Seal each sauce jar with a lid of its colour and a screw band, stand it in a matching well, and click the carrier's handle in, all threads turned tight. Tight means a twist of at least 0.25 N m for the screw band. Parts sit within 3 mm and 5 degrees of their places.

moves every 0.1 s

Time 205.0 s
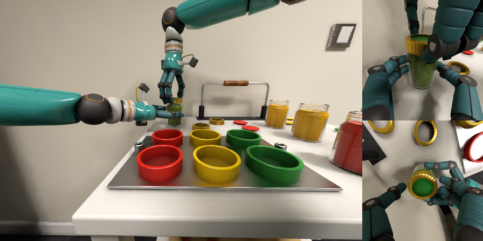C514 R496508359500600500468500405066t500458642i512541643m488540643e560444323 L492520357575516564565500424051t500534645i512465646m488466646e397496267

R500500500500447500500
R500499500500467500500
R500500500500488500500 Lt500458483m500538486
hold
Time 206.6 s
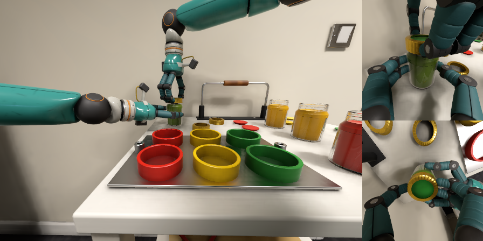C514 R496509359500600501446501416048t500466638i512532634m488531634e560444323 L492519357575516564565500424051t500534645i512466646m488466646e397495268

R500503500499557500500i500476488m500476488e498494498
R500502501499557501500
R500501501500556501500
R500501501500556500500e497493498
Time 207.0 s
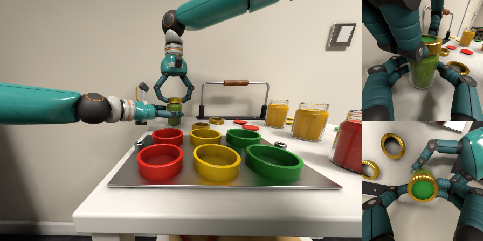C514 R496510359500600500401500483048t500467635i512532633m488532633e559442322 L492519357575516564565500424051t500534645i512466646m488466646e397495268

R500501501500557500500t500531485m500476489
R500501501500556500500
R501500501500556501500e498493498
R501500501500557501500
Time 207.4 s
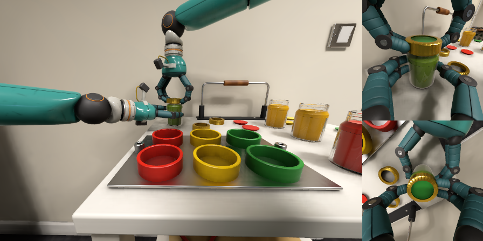C514 R496510359500600500421500561048t500466635i512531632m488531632e558439321 L492519357575516564565500424051t500534645i512466646m488466646e397495268

R500500500500557500500
R500500500500556500500e497492497
R500500501500556500500
R501500500500556500500e496491497
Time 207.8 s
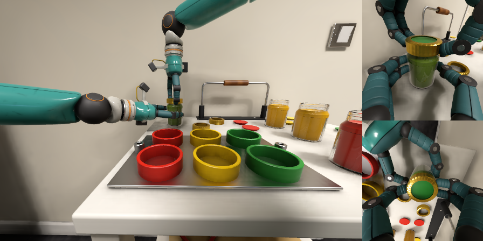C514 R496510359500600499493501600048t500466635i512531632m488531632e556436320 L492519357575516564564500424051t500534645i512466646m488466646e397495268

R501500500501557500500i500477490m500477490
R501500500501557500500
R500500501500555500500e494491496
R500500501500547500500
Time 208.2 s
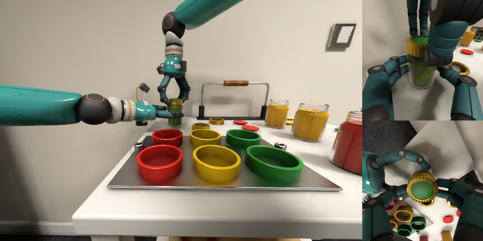C514 R496511359500600499569500573049t500466635i512531632m488531632e555433319 L493520357575516564564500424051t500534645i512466646m488466646e397496267

R500500500501536500500
R500500500501522500500
R501500500i500479491
hold
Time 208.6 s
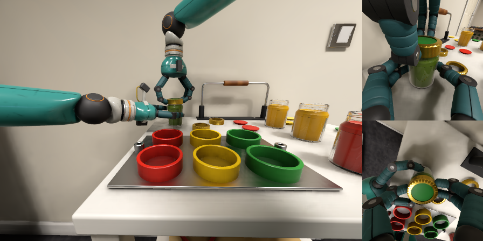C514 R496511359500600500589500546048t500466635i512529632m488532632e554431318 L493519356577516562563501422051t500534645i512466646m488466646e397497267

Rt500529486i500481492m500477491
Rt500528487i500482493m500478492 Lt500467489i500529490m500529491
Rt500528488i500483493m500479492 Lt500488498i500510498m500510498
Rt500527488 Lt500501500i500499500m500499500
Rt500527489i500483494 Lt500502500i500498500m500498500
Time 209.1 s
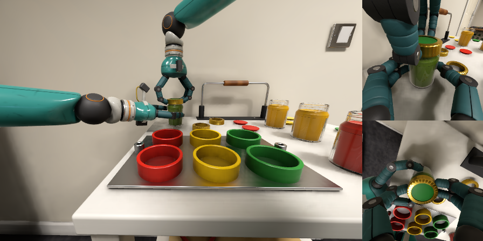C514 R496511359500600500589500546048t500466635i512530632m488532632e554431318 L493519356576516563563500423054t500536645i512465647m488465647e397497267

Lt500503500i500497500m500497500
Rt500529487i500481493m500478491 Lt500503500i500496500m500495500
Rt500531485i500480492m500476490 Lt500511500i500489500m500489500
Rt500530486m500477491 Lt500512500
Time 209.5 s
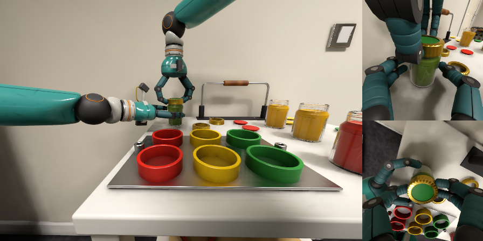C514 R496510359500600500589500545048t500466635i512530632m488532632e554431318 L492519357575516564565500424068t500543645i512458647m488458647e397496267

Rt500529487i500481493 Lt500509500
Lt500503500
hold
Rt500531485i500480492 Lt500499500
hold
Rm500476490
hold
R500498500
R500489499
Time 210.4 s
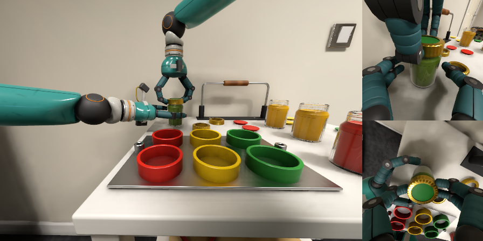C514 R496510359500600500589500545048t500466635i512530632m488532632e554431318 L492519357575516564565500424078t500549645i512453646m488453647e397496267

R500477499
R500466499
R502463497500499500500e503484492
R510468490500495500500e512483491
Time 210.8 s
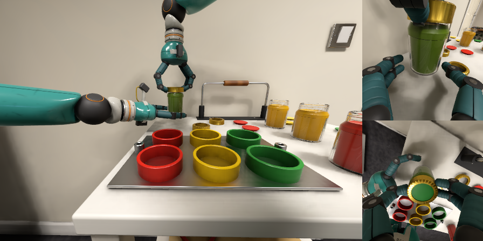C514 R496498358500600500589500546048t500466635i512530632m488532632e555426316 L492519357575516564565500424078t500549645i512453646m488453647e397496267

R519477482500490500500e524484490
R530486471499484500500e541492491
R537492464500480500500e552499490
R540499460500478500500e554504488
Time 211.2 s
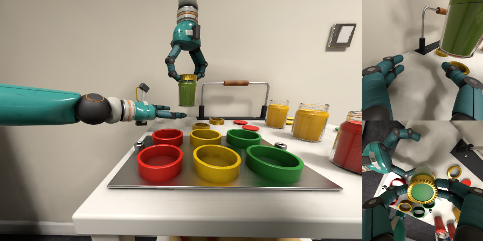C514 R508492347500600500577500564048t500466635i512530632m488532632e572422311 L492519357575516564565500424078t500549645i512453646m488453647e397496267

R541503459499477499500e553511488
R541506460499477499500
R540508461499478500500
R538510461499479500500
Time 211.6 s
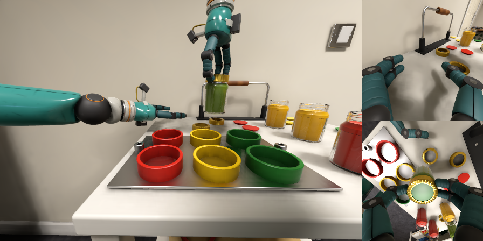C514 R525494329500600500551500586048t500466635i512530632m488532632e594427305 L492520357575516564565500424078t500549645i512453646m488453647e397496267

R536510463499480500500
R531509469500483499500
R524507476500487499500
R513504487499493499500
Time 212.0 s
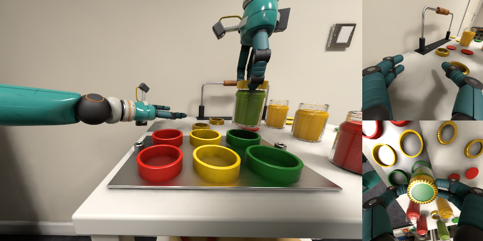C514 R538499316500600501528499596048t500466635i512530632m488532632e609434296 L492520357575516564565500424078t500549645i512453646m488453647e397496267

hold
R500499500499500500500
hold
hold
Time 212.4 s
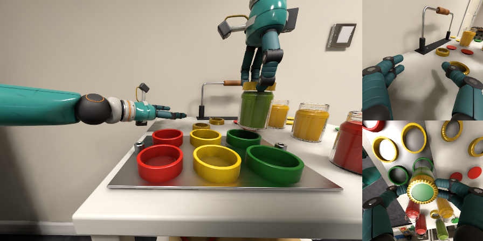C514 R539499315500600500526500597048t500466635i512530632m488532632e610434295 L492520357575516564565500424078t500549645i512453646m488453647e397496267

R494501502500500499500
R489504504
R490506504
R494508502
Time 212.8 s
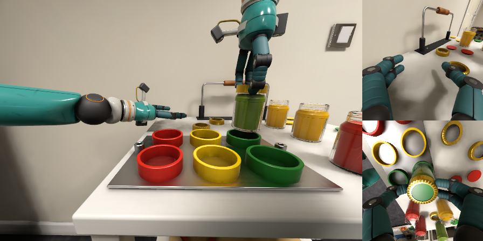C514 R536501316501600500526500597048t500466635i512530632m488532632e607433298 L492520357575516564565500424078t500549645i512453646m488453647e397496267

R498509500
R499511500500500500500
R500512500
R500512500
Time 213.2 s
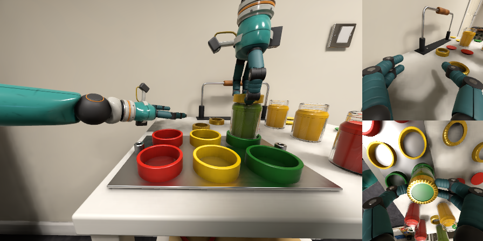C514 R536506316501600499526500597048t500466635i512530632m488532632e606434300 L492520357575516564565500424078t500549645i512453646m488453647e397496267

R500511500
R500508499
R500504500
hold
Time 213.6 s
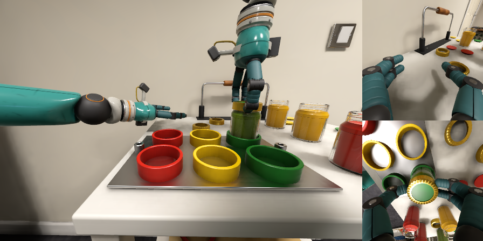C514 R536509316501600500526500597048t500466635i512530632m488532632e606435300 L492520357575516564565500424078t500549645i512453646m488453647e397496267

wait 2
R500501499t500517494i500489497m500487496
Rt500500501i500499500m500499500
Rt500499501i500501502m500501502
Rt500497504i500502505m500502505
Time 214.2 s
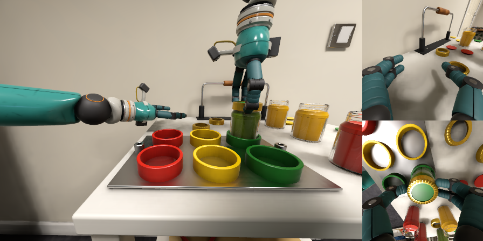C514 R536509316501600500526500597052t500464635i512531633m488535633e606435300 L492520357575516564565500424078t500549645i512453646m488453647e397496267

Rt500497505i500503507m500503507
Rt500493508i500506510m500505510
Rt500495505i500507507m500505507
Rt500497502i500505503m500503503
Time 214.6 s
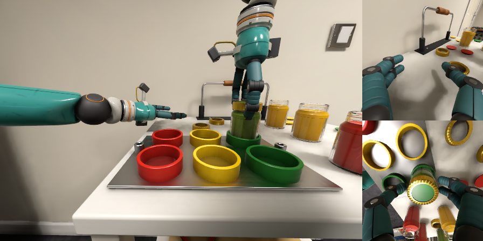C514 R536510316501600500526500597065t500458643i512539643m488541643e606435301 L492520357575516564565500424078t500549645i512453646m488453647e397496267

Ri500503500
hold
Rt500500499
hold
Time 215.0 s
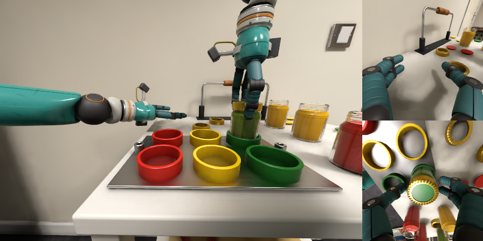C514 R536510316501600500526500597065t500458642i512540643m488541642e606435301 L492520357575516564565500424078t500549645i512453646m488453647e397496267

hold
hold
R500487501
R502474503
R509470513
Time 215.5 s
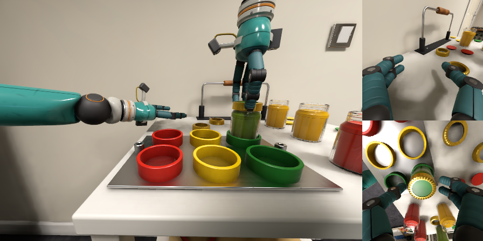C514 R536504316501600500526500597065t500458642i512541643m488541642e606434299 L492520357575516564565500424078t500549645i512453646m488453647e397496267

R517474525500499500500
R525476538
R531478546500498500500
R533481549
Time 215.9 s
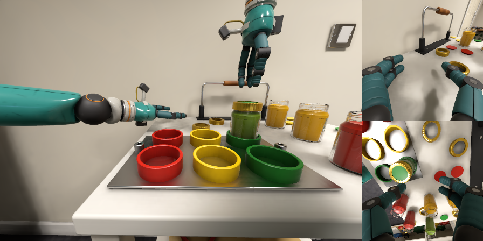C514 R546493331500600499524501597065t500458642i512541643m488541642e610436296 L492520357575516564565500424078t500549645i512453646m488453647e397496267

R534483550 L502499500500501500500
R534485551501498500500 L514493496500508500500
R534486551e491496507 L529486492500515500500
R534487551501498500500 L542480490500522500500e527507515
